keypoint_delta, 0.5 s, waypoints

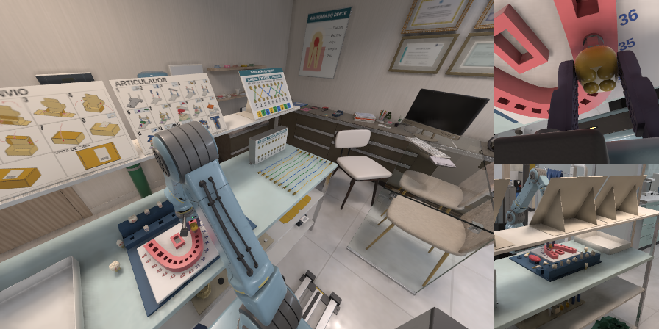R -240 604 430, 2 100 -3, 89 0 45, 30. Base. Camera 696, 0 56 83, 100 0 0

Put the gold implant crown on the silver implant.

R500502500526500513474500487 B500501500
